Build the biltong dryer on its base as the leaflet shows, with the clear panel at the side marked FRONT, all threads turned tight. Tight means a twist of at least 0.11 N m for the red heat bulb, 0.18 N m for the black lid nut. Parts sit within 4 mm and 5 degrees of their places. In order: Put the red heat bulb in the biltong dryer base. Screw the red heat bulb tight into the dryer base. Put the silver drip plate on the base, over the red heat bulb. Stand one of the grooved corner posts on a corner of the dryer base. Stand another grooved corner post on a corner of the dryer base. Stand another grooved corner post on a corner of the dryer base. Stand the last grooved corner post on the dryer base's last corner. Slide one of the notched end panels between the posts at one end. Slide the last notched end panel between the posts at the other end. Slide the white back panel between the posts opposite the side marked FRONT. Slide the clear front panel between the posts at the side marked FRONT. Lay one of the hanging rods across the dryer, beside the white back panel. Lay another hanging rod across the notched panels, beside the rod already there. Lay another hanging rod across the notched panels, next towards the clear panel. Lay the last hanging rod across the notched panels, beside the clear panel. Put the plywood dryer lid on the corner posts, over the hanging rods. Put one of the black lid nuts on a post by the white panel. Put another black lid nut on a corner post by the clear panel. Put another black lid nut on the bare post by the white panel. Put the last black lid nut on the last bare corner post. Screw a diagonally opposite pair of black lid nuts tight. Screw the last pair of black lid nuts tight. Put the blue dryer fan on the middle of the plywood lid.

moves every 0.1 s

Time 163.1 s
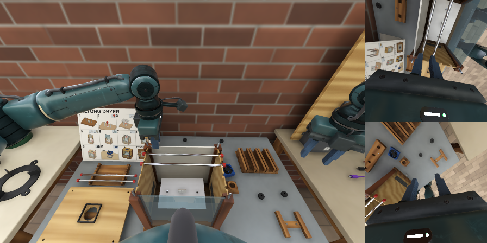C540 R597592313500600499588499452044e633534247 L480591327500600505497505400018e406547301 E500540

L445502520499500500500
L445502520
L446503519499500501500
L446506519499500501500
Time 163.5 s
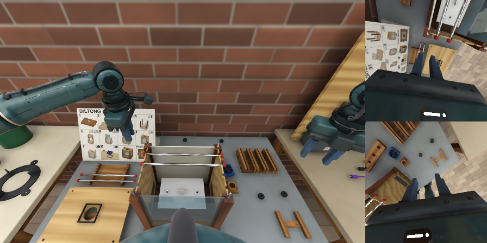C540 R597592313500600499588499452044e633534247 L453592337500600503497503400018e392547292 E500540

L451516517499500500500e481500482
L458527515499500500500
L470540510
L482551505
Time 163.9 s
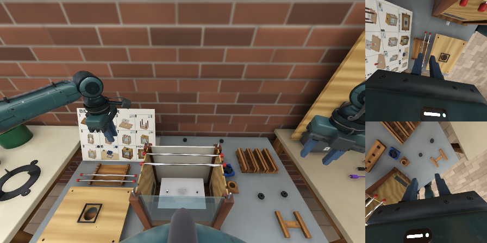C540 R597592313500600499588499452044e633534247 L434603343500600501497501400018e386550285 E500540

L491557502499500500500
L495557501
L497553500
L498545499500500501500
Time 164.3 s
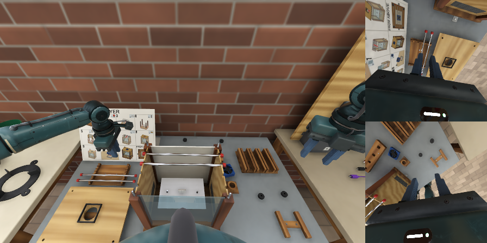C540 R597592313500600499588499452044e633534247 L431628344500600500497500400018e387559284 E500540

L499534499
L500522500500499500500
L499511500
L500503500500500500500
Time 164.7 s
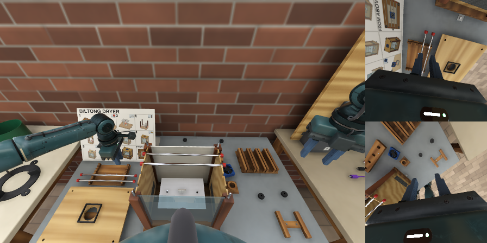C540 R597592313500600499588499452044e633534247 L431638344500600499498499400018e389564284 E500540

hold
hold
hold
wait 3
L491508501
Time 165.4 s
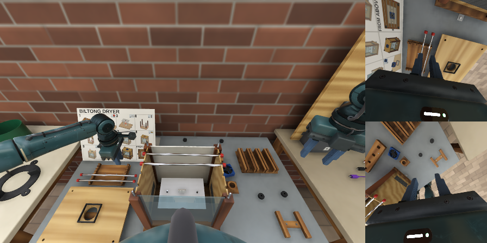C540 R597592313500600499588499452044e633534248 L431639344500600499497499400018e389564285 E500540

L482518502
L473528503
L466534504
L463537504
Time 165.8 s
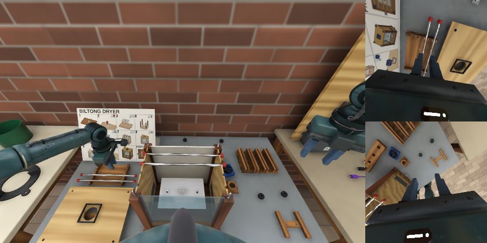C540 R597592313500600499588499452044e633534247 L420650345500600499498499400018e389567283 E500540

L464537504
L471534504
L479531503
L488529501
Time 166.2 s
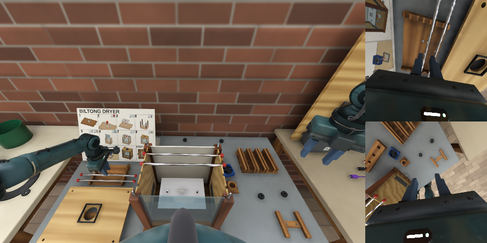C540 R597592313500600499588499452044e633534247 L406666346500600499498499400018e393574283 E500540

L495528500
L500523500
L501517501
L500510500
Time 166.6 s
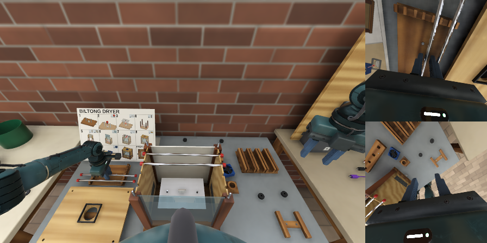C540 R597592313500600499588499452044e633534247 L406676346500600499498499400018e399579284 E500540

hold
hold
L500499501500500500482
hold
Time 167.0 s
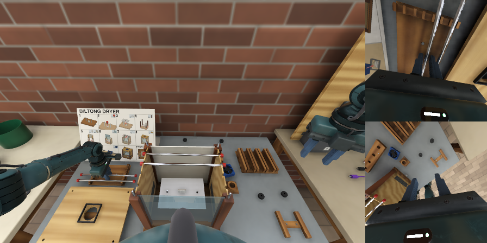C540 R597592313500600499588499452044e633534248 L406676346500600499498499400012e399580284 E500540

hold
hold
hold
hold
L500486500
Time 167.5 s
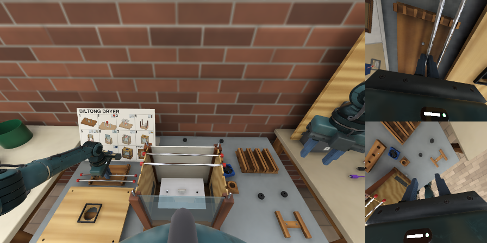C540 R597592313500600499588499452044e633534247 L406676346500600499498499400007e399580284 E500540

L500470500e481481496
L500454501e476473495
L502445500
L505439500
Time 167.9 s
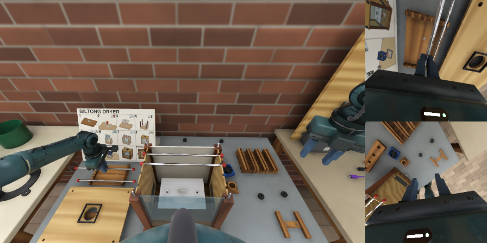C540 R597592313500600499588499452044e633534248 L406658347500600500498500400007e390570282 E500540

L508438500
L509439500
L509438500
L509438500e492476499
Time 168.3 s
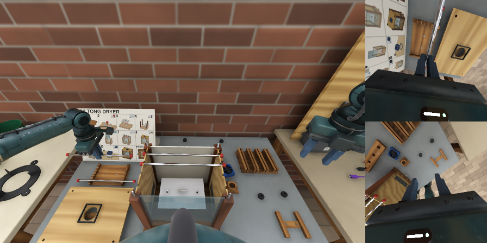C540 R597592313500600499588499452044e633534248 L409634347500600500497500400007e383560279 E500540

L510440500e494475500
L512440499
L517443496
L528456490
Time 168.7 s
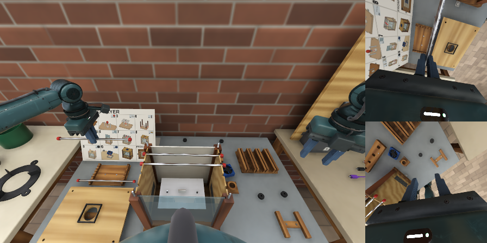C540 R597592313500600499588499452044e633534248 L415605346500600499498499400007e381550279 E500540

L540469485
L549484481
L554494478
L557500475
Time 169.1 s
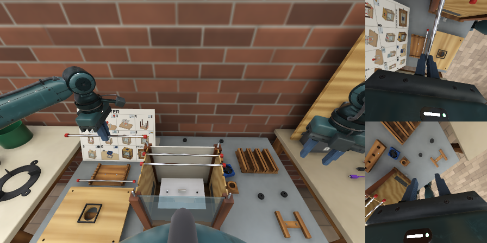C540 R597592313500600499588499452044e633534248 L436596338499600499498499400007e385549284 E500540

L557501476e518502519
L557500476e521501521
L557500476e526503523
L557500475e530503524
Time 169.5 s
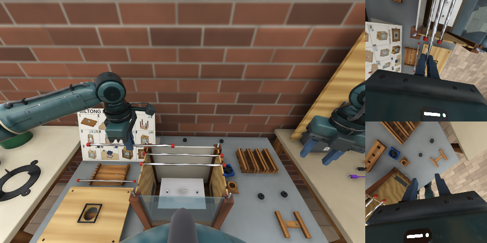C540 R597592313500600499588499452044e633534248 L460596327500600499498499400007e394550293 E500540

L557500475
L557500476
L556500476
L551500478
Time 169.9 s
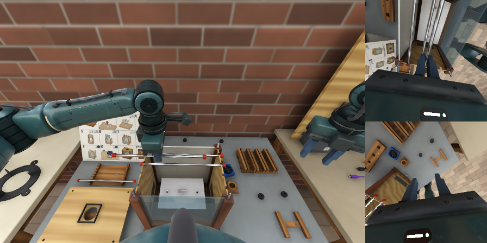C540 R597592313500600499588499452044e633534248 L485596316499600499498499400007e412552304 E500540

L544501481
L532509486
L519517492
L508521496
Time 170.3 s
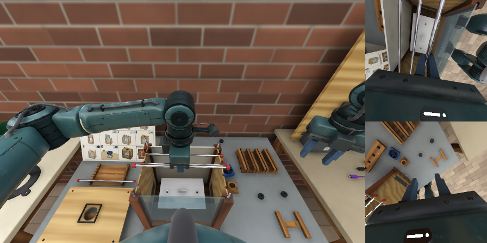C540 R597592313500600499588499452044e633534248 L499599310499600499498499400007e425555308 E500540

L502520499
L500512500
hold
hold
hold
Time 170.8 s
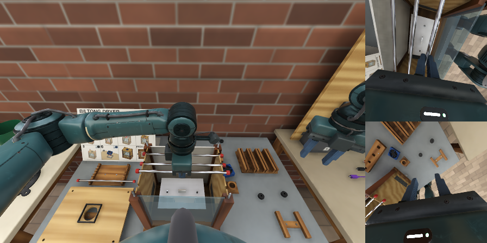C540 R597592313500600499588499452044e633534248 L500606309500600499498499400007e425557307 E500540

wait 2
L500501500
L499503500
L499505500
L500505500
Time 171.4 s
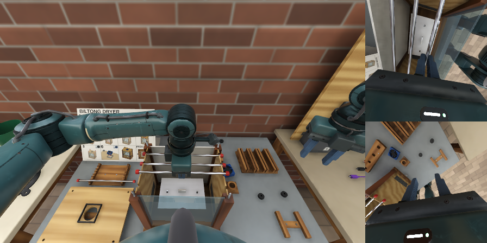C540 R597592313500600499588499452044e633534247 L500607309500600499498499400007e425558307 E500540

L500505500
L500505499
L500505500
L500505500
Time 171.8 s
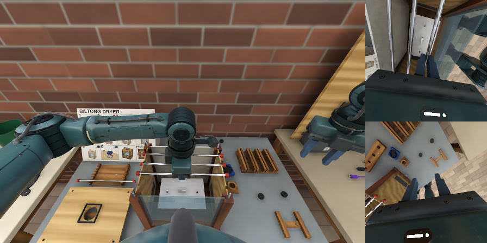C540 R597592313500600499588499452044e633534248 L500609309500600499497499400007e425559306 E500540

L500505500
L500505500
L500504500
hold
L500500500
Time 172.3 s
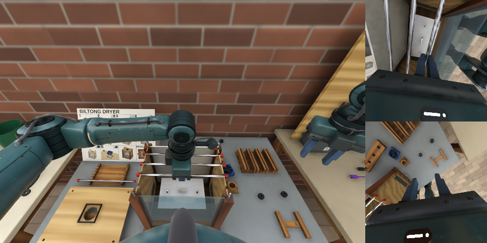C540 R597592313500600499588499452044e633534247 L500611309500600499498499400007e425560306 E500540

hold
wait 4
L500500500500500500511
hold
hold
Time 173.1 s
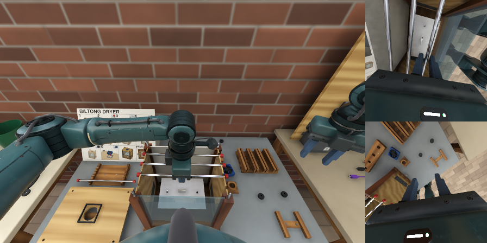C540 R597592313500600499588499452044e633534248 L500611309500600499498499400018e425560306 E500540

hold
hold
hold
L500487500
L499473500
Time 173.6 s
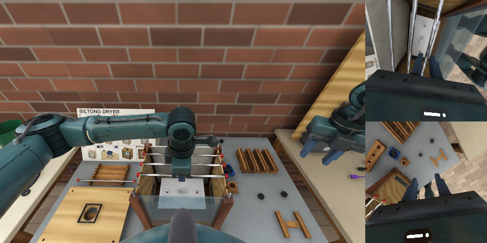C540 R597592313500600499588499452044e633534247 L500607309500600499498499400018e425559306 E500540

L498462501
L494458503
L484467507e484473500
L472480512e473476495
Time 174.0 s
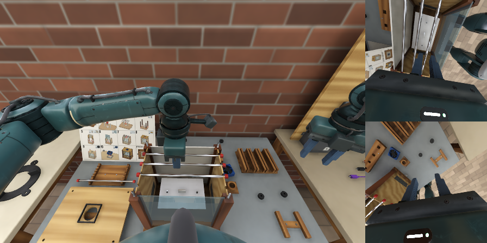C540 R597592313500600499588499452044e633534248 L495592312500600499498499400018e422550308 E500540

L459492518e462487488
L450499522
L446502523
L446503523
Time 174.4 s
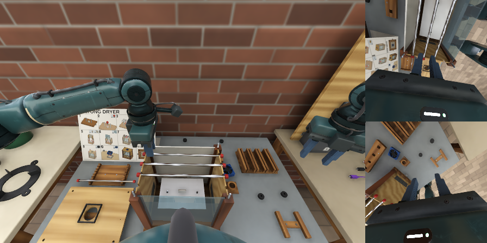C540 R597592313500600499588499452044e633534247 L473591321500600499497499400018e404547300 E500540

L446502524
L447502524
L447503524
L447506523
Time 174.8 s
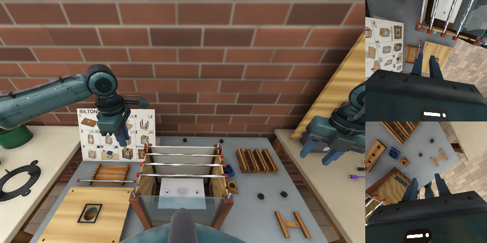C540 R597592313500600499588499452044e633534247 L450593332500600499497499400018e390547290 E500540

L451515520e480499480
L457526516e485505483
L470540510e491515487
L482551504e495520490
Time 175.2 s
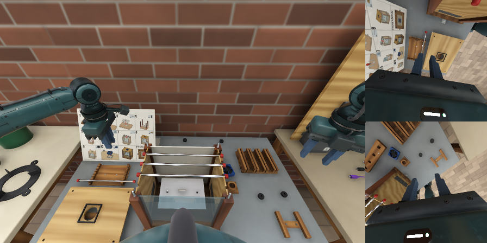C540 R597592313500600499588499452044e633534248 L435603338500600499497499400018e384550283 E500540

L490557500
L495557498
L497553497
L498547497
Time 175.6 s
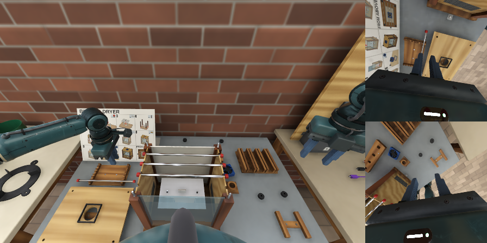C540 R597592313500600499588499452044e633534247 L431630337500600499497499400018e384559281 E500540

L499534498
L499523499
L499511500
hold
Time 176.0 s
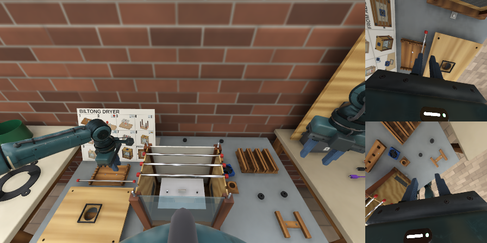C540 R597592313500600499588499452044e633534248 L431639336500600499497499400018e385563280 E500540

hold
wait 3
L492508500
L483518502
L473528503
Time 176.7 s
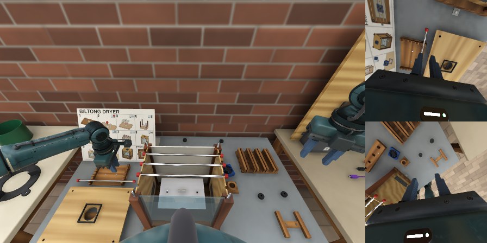C540 R597592313500600499588499452044e633534248 L427643337500600499498499400018e385564279 E500540

L466534504
L462537504
L464537504
L471534503e506510502
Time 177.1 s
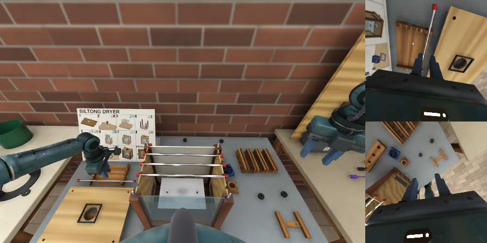C540 R597592313500600499588499452044e633534248 L412658338500600499498499400018e386569277 E500540

L479531502
L488529501
L495527500
L499523500
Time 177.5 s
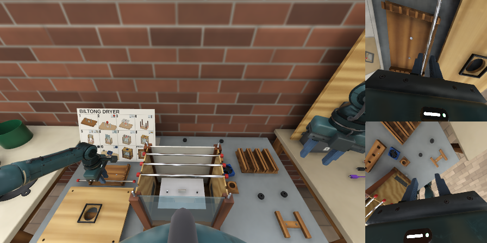C540 R597592313500600499588499452044e633534248 L406671339500600499497499400018e390575279 E500540

L500517500
L500510501
hold
hold
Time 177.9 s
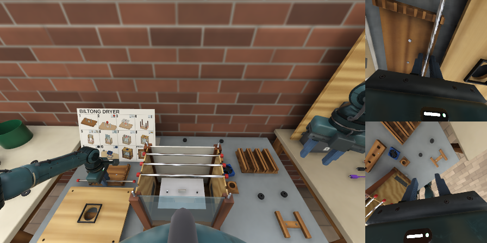C540 R597592313500600499588499452044e633534247 L406676339500600499498499400018e393578280 E500540

L500500499500500500482
hold
hold
hold
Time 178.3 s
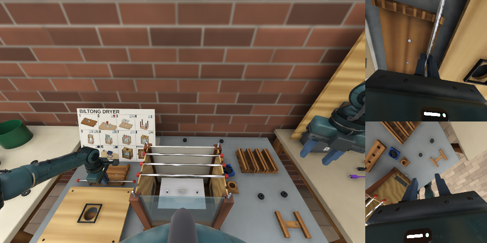C540 R597592313500600499588499452044e633534247 L406676339500600499498499400007e392578279 E500540

hold
hold
L500486500
L501469500
L501453501
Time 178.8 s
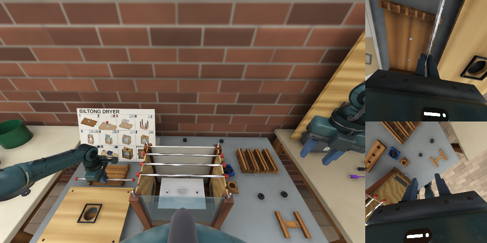C540 R597592313500600499588499452044e633534247 L406670339500600499497499400007e389574278 E500540

L503444500
L505440500e481470493
L508439500
L509439500
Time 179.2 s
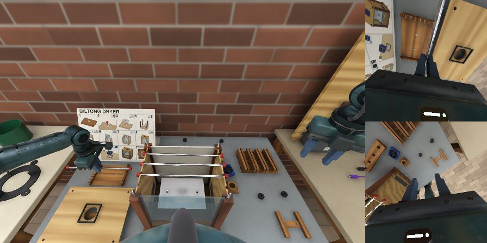C540 R597592313500600499588499452044e633534248 L407647339500600500498500400007e381562275 E500540

L509439500
L509438500
L510438500
L513440498
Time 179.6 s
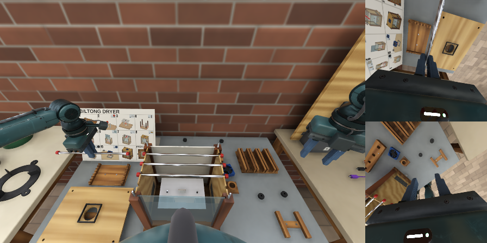C540 R597592313500600499588499452044e633534248 L411621339500600500498500400007e377553273 E500540

L518444496e500481505
L529456490
L542469484
L550485478
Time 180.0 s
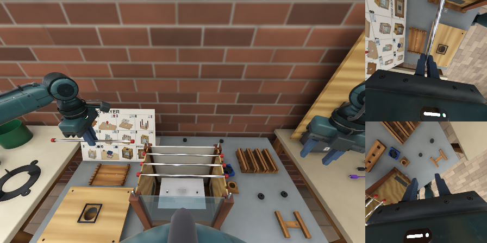C540 R597592313500600499588499452044e633534248 L424598335500600499498499400007e378548276 E500540

L554495476
L557500475
L557501474e519504523
L557500474e525502527
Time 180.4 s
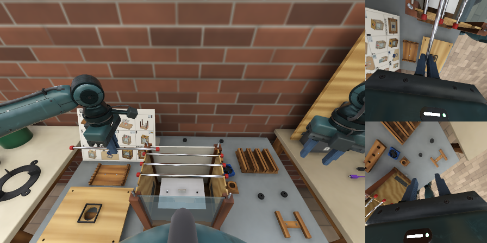C540 R597592313500600499588499452044e633534248 L448596324500600499498499400007e385549284 E500540

L557500474e530503529
L556500474e533503529
L556500475
L556500475
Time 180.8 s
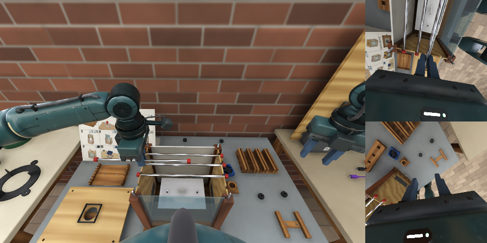C540 R597592313500600499588499452044e633534248 L473596312500600499498499400007e400550297 E500540

L556500475
L552500476
L545501479
L531509486
